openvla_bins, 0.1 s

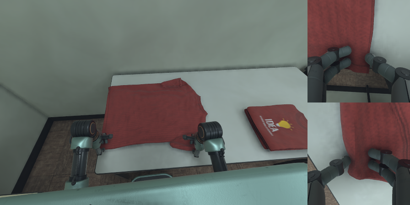R 221 248 673, 0 58 82, 15 -81 57, 28, tips 0 -22 144, 12 24 145, -12 23 145. L -281 242 679, 0 58 81, 10 81 -58, 23, tips 0 19 143, 12 -20 145, -12 -21 145. Base. Head -6 54. Camera 710, 0 -58 -81

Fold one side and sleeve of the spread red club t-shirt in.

128 128 128 128 128 128 0 128 136 124 128 122 126 128 122 126 128 127 129 128 128 128 0 128 120 124 128 135 126 128 135 126 128 128 128 128 128
